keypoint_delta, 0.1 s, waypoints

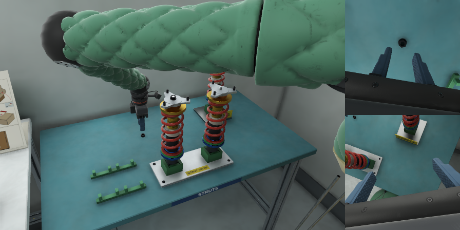R 397 360 941, -42 87 28, 56 0 83, 110. L -129 679 935, 0 100 0, 26 0 -96, 41. Camera 744, 1 55 83, 100 -2 0

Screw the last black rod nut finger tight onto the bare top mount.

R500500500500501501500500501 L505548502500500496496500504
